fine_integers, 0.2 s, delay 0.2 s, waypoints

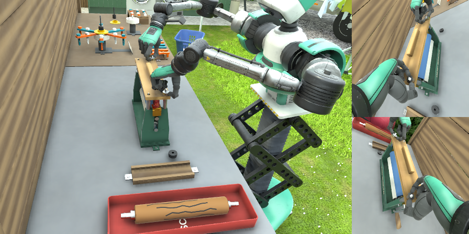R 561 -146 208, 3 3 -100, 61 79 4, 12, tips 17 28 106, 18 64 108, 6 45 64, -10 42 58, -21 41 52. L 560 155 208, 3 -3 -100, -63 78 -4, 12, tips 18 -27 106, 18 -64 108, 6 -45 65, -10 -42 58, -22 -41 53. Base. Camera 741 958 664, -23 -80 -55, -97 22 8
56108,-14635,20834,10133,29531,568,1152,1707,2789,10572,1800,6422,10774,628,4459,6419,-1013,4233,5765,-2133,4090,5230,56017,15550,20849,-10407,29482,-530,1206,1798,-2729,10590,1821,-6391,10788,640,-4479,6469,-974,-4182,5773,-2175,-4131,5259,0,0,0

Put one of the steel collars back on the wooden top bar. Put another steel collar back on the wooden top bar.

56161,-14642,20750,10137,29532,560,2421,1602,1905,10673,1593,7412,10776,628,4399,7040,-1012,4032,6129,-2133,3992,5528,56046,15588,20823,-10569,29460,-701,2398,1593,-1896,10691,1616,-7388,10788,640,-4370,7089,-973,-4131,6186,-2175,-4081,5557,-3,19,0
